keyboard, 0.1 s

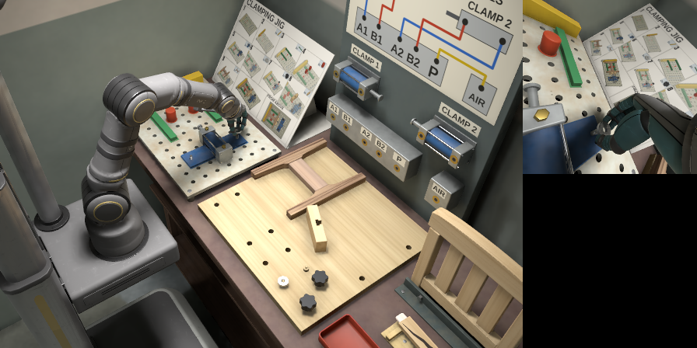R -74 1001 1172, 0 100 -1, 43 1 90, 20, tips 12 22 104, 17 55 105, 4 53 106. Base. Camera 1078, 0 71 70, 100 0 0

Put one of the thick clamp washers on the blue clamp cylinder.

> f1 x15
